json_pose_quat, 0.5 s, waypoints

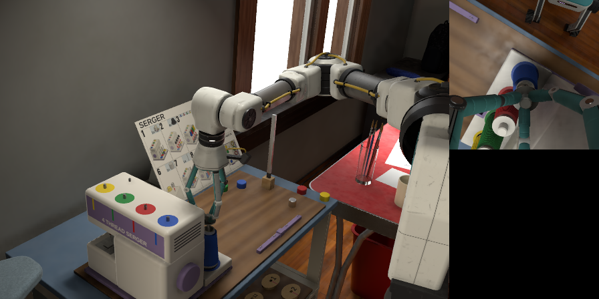R 490 -143 977, 0 0 -100, 23 97 0, 10, tips 0 -10 199, 11 6 199, -10 6 199. Base. Camera 67 786 1668, 35 -83 -44, -91 -41 4
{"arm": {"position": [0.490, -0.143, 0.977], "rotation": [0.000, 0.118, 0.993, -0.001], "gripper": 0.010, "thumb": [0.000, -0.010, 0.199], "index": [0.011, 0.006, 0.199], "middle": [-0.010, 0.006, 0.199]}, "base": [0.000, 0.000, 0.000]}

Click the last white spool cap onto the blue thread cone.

{"arm": {"position": [0.489, -0.144, 0.950], "gripper": 0.000, "thumb": [0.000, 0.004, 0.194], "index": [-0.011, -0.005, 0.189], "middle": [0.009, -0.004, 0.191]}}
